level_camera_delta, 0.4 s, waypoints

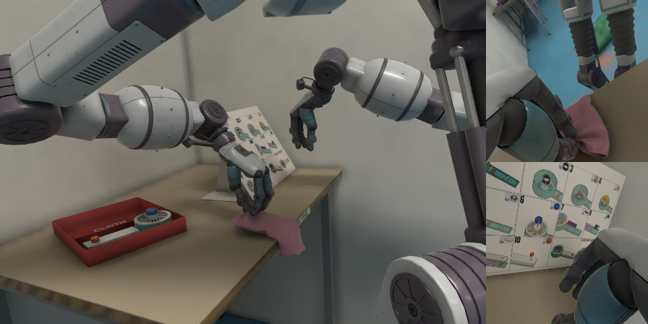R 176 198 1111, 0 100 1, -38 -1 92, 32, tips 22 32 153, 30 84 155, 6 84 154. L -7 307 870, 0 100 1, -89 0 46, 0, tips 22 -49 152, 29 -68 154, 6 -69 153. Base. Camera 358, -2 21 98, 100 8 0

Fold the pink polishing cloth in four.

R500500500t500500500i500500500m500500500 L476511512500500500501t501486495i500510496m499504499 B500500500
